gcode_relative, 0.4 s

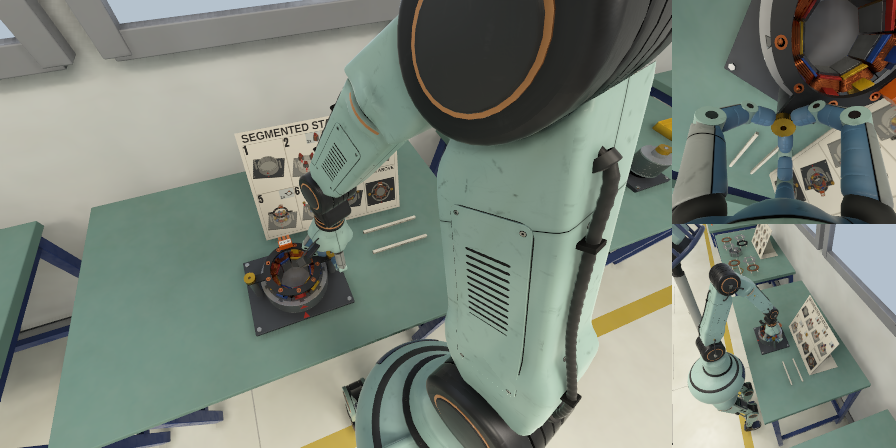R 341 94 96, 0 -1 -100, 99 11 0, 20, tips 0 -19 131, 16 8 131, -15 11 132. Base. Camera 37 187 698, 53 -18 -83, -32 -95 0

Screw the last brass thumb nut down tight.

G91 G1 X0.4 Y-0.1 Z-0.1 A0.7 B-0.6 C-45.2 S5.5
